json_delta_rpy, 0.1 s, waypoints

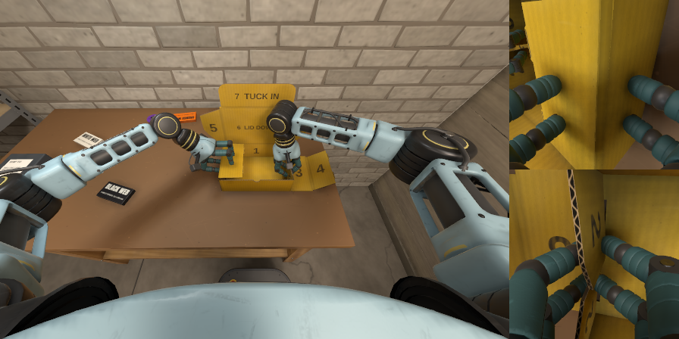R 474 -121 901, -7 -22 -97, -5 97 -22, 0, tips 19 -3 130, 19 12 132, -19 6 129, -19 -8 131. L 477 92 932, 0 -66 -76, -1 76 -66, 46, tips 19 32 116, 19 -31 115, -19 -31 115, -19 32 116. Base. Head 0 55. Camera 126 1 1403, 57 0 -82, 0 -100 0

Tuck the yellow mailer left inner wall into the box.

{"right": {"position": {"x": 0.1, "y": -0.3, "z": 0.3}, "rotation": {"roll": -0.4, "pitch": -0.5, "yaw": 0.0}, "thumb": {"thumb_x": -0.3, "thumb_y": 9.6, "thumb_z": -4.9}, "index": {"index_x": 0.0, "index_y": -14.2, "index_z": -5.6}, "middle": {"middle_x": 0.0, "middle_y": -11.7, "middle_z": -5.9}, "ring": {"ring_x": 0.0, "ring_y": 15.8, "ring_z": -8.3}}, "left": {"position": {"x": 0.1, "y": -1.6, "z": -7.3}, "rotation": {"roll": 6.8, "pitch": 0.0, "yaw": 0.0}, "thumb": {"thumb_x": 0.0, "thumb_y": 0.2, "thumb_z": 0.1}, "index": {"index_x": 0.0, "index_y": -1.1, "index_z": 0.4}, "middle": {"middle_x": 0.0, "middle_y": -1.9, "middle_z": 0.6}, "ring": {"ring_x": 0.0, "ring_y": 0.6, "ring_z": -0.2}}, "base": {"forward": 0.0, "left": -0.2, "turn_left": 0.0}, "head": {"pan": -0.1, "tilt": -0.1}}
